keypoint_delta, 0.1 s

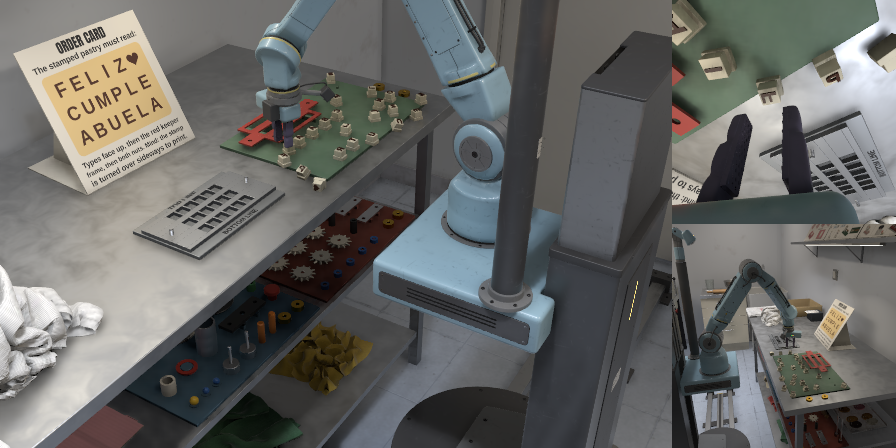R -110 818 1571, 1 100 -1, 59 -2 -81, 27. Base. Camera 1739, -1 55 84, 100 1 0

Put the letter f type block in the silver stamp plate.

R500508499500500502500500501 B500500500
